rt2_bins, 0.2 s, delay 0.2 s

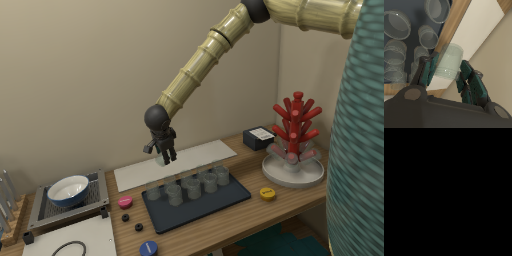R 809 -39 172, 39 -30 -87, 89 -13 45, 50. Camera 72 430 673, 70 -58 -42, -67 -74 -9

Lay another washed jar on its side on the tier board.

0 138 100 122 155 125 117 162
